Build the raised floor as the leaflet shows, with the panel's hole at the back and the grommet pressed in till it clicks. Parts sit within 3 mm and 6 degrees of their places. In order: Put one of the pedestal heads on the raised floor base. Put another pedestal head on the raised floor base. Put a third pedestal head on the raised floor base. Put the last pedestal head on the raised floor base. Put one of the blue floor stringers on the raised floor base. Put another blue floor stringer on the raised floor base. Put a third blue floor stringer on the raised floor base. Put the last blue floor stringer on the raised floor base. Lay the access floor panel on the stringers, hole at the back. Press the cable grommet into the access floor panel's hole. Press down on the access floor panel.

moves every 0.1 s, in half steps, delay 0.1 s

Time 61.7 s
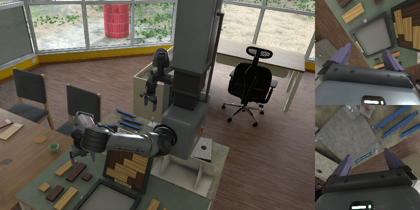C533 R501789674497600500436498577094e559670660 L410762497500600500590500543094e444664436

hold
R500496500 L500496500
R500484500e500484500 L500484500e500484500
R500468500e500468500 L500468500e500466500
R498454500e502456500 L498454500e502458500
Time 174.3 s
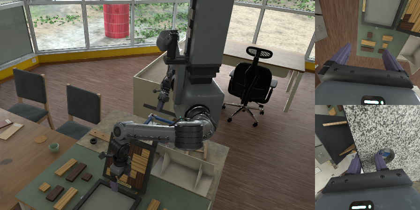C533 R517773641471577443535564569039e534641679 L466737444500600500548500588094e529639415

hold
hold
R500496502
R494512502
R490528502504502496500
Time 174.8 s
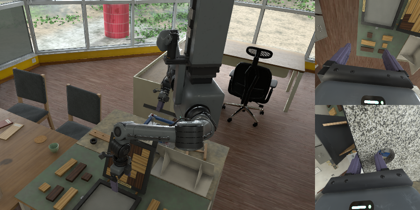C533 R517773641471577443534564569039e534641679 L467737444500600500548500588094e529639415

R494530502
R500524504
R502510506
hold
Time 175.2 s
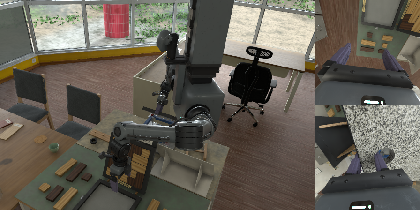C533 R516780640471577443535564568039e534649683 L467737444500600500548500588094e529639415

hold
R500496504
hold
R502504506
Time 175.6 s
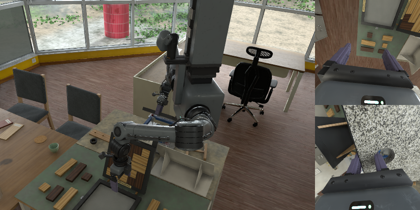C533 R516781641472577443536564568039e534649683 L466737444500600500548500588094e529639415

R504512506
R502518502510500494500
R498524498518500490500
R490534488526500488500
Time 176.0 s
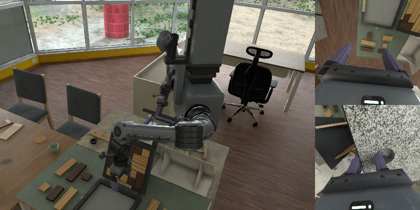C533 R516783641472577443536563569039e533652684 L467737444500600500548500588094e529639415

R488544480530500486500
R488548478530500484500
R490552482530500484500
R490554484530500484500
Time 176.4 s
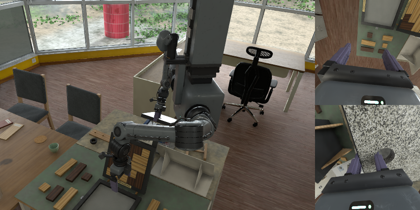C533 R513794636480590461541544580039e531659686 L466737444500600500548500588094e529639415

R492554488530500484500
R494554492532500484500
R496552496532500484500
R498544500526500486500
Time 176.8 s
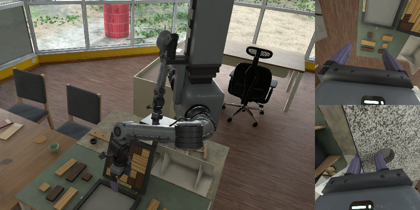C533 R511806632489597478545525586040e528677688 L466737444500600500548500588094e529639415

R500534502522500488500
R502518504
hold
hold
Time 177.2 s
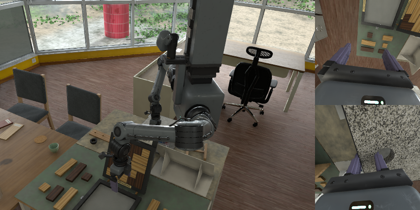C533 R511816630497600494546506589040e526692687 L466737444500600500548500588094e529639415

R502494506
hold
R502498506506500498500
R502500508510498496500
R502502508
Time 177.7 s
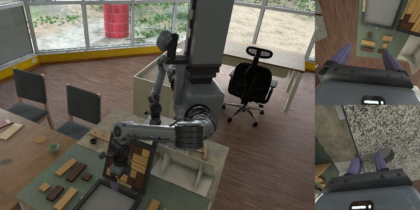C533 R510817630498600494546506589040e526692687 L466737444500600500548500588094e529639415

R502504508510500496500
R502506506510500496500
R502504504510498496500
R502504502
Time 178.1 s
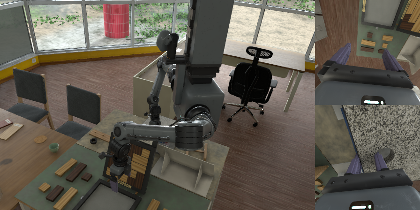C533 R510819630499600498546502589040e526696686 L466737444500600500548500588094e529639415

R500504502508500496500
R498504500508500496500
R500504500508500496500
R500504498
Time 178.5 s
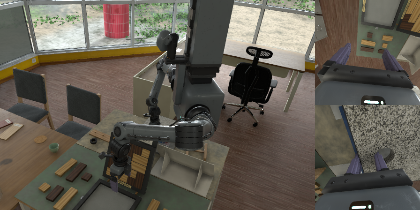C533 R510821630501600502546498589040e525700685 L466737444500600500548500588094e529639415

R500508500508500496500
R500496500504500498500
hold
hold
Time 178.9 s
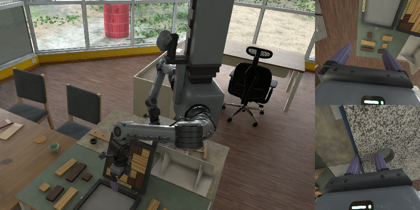C533 R510821630501600502546497589040e525701685 L467737444500600500548500588094e529639415

hold
hold
hold
R502500502500500500522
hold
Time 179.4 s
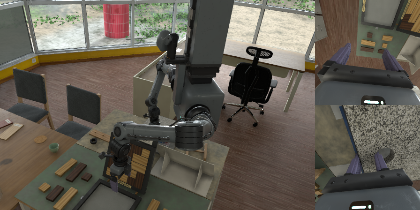C533 R510821630501600502546497589040e525701685 L466737444500600500548500588094e529639415

hold
hold
hold
R500502500500500500500
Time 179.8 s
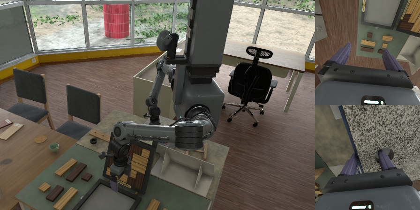C533 R510821630501600502546498589062e525700685 L466737444500600500548500588094e529639415

R500500500
R502490502
R500478502
R500464500
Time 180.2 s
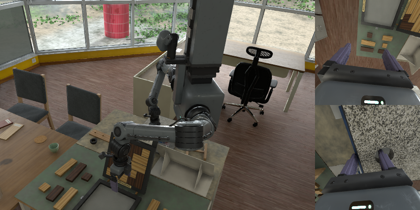C533 R510820630501600502546498589062e525700686 L466737444500600500548500588094e529639415

R498454500
R486446502502498502500
R468444504502498504512
R436466505502496508500
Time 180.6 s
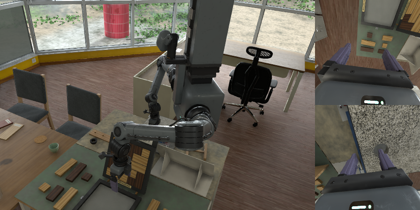C533 R510812630501600502546498589062e525693687 L466737444500600500548500588094e529639415

R406496507504494514500
R392514504506494516500
R388520506506494516500
R388520506506494516500
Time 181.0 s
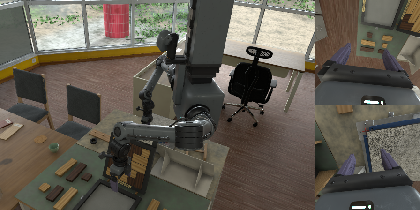C533 R490807632491599505542499591074e522695686 L466737444500600500548500588094e529639415

R392520508506492516500
R392520506506492516500
R390520506506494516500
R390520506506494518500
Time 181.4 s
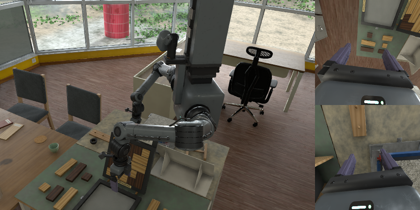C533 R465812633479597508537500593074e517706682 L466737444500600500548500588094e529639415

R392520506506494518500
R392520508506492516500
R390520506504492518500
R392520506504494518500e464530467
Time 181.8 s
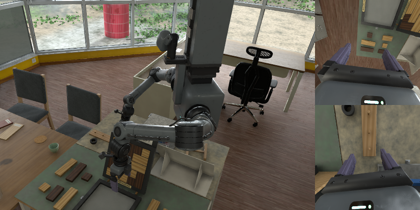C533 R444816634468594511533501594074e511715676 L467737444500600500548500588094e529639415

R392520508506494516500
R390518506506492518500
R394520506506492518500
R396520506506494516500
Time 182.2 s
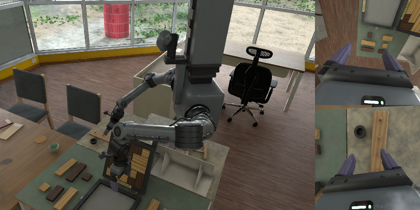C533 R416821636454588512527501596074e503722668 L466737444500600500548500588094e529639415

R396522506504494516500
R410534505504494514500
R428546505504496512500
R456552501502498508500
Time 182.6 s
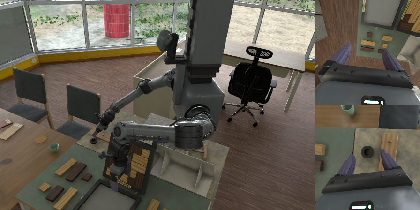C533 R393827637444582512522500598074e493729654 L466737444500600500548500588094e529639415

R484552502502498504500
R500536502
hold
hold
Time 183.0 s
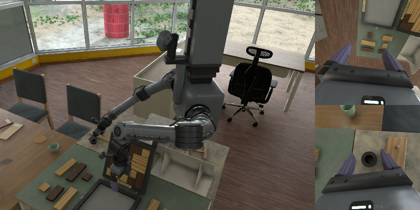C533 R388837637441580512521500598074e488735642 L466737444500600500548500588094e529639415

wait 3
R500500500
R500500498
hold
hold
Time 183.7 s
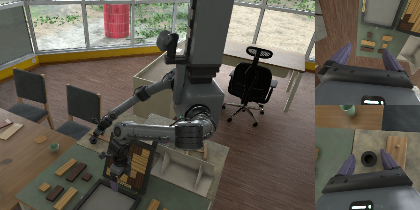C533 R388838637441580513521500598074e488735642 L466737444500600500548500588094e529639415

hold
R500518500
R500538502500502502500
R500540498
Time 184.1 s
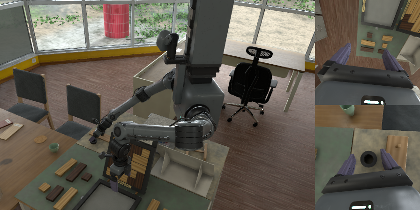C533 R388840638441580513521500598074e488736640 L466737444500600500548500588094e529639415

R500532498500500500500
R500516502
hold
R502502504500500500500
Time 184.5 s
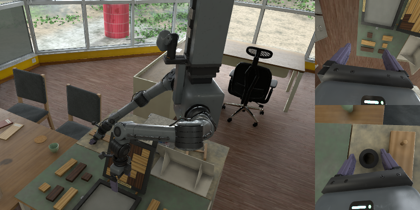C533 R388846637440579513521500598074e485739629 L466737444500600500548500588094e529639415

R500502500500500500460
R498500498500500500460
R498498500500500500460
R500500500
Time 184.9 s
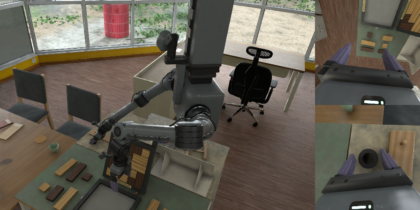C533 R388846637441579513521500598066e485739629 L466737444500600500548500588094e529639415

R500500500500500500460
R500500498500500500490
R500500498500500500490
R500500500500500500490
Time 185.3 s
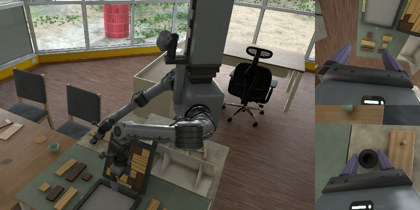C533 R388846637441579513521500598057e485739629 L466737444500600500548500588094e529639415

R500496500
R500472500500498500500
R502446502500496500500
R514434506500496500500
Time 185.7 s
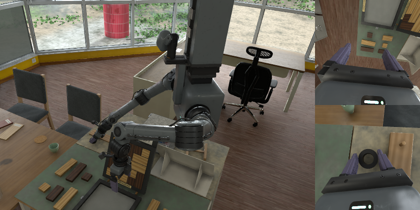C533 R388842637440579512520500598057e486738634 L466737444500600500548500588094e529639415

R538432501498496500500
R564436499498494500500
R584450503500494500500
R594462501500494500500
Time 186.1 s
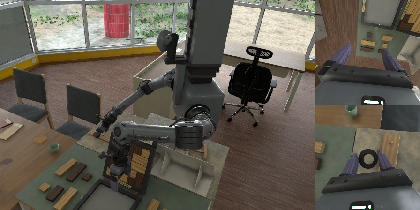C533 R398827638440579510517500599057e496729657 L466737444500600500548500588094e529639415

R598470499500494500500
R600472501500496500500
R600472501500496500500
R600472501500496500500
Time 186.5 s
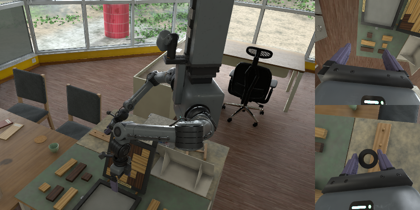C533 R421820638439579508513500599057e509719672 L466737444500600500548500588094e529639415

R598474501500496500500
R600474501500494500500
R600472503500494500500
R600472503500496500500
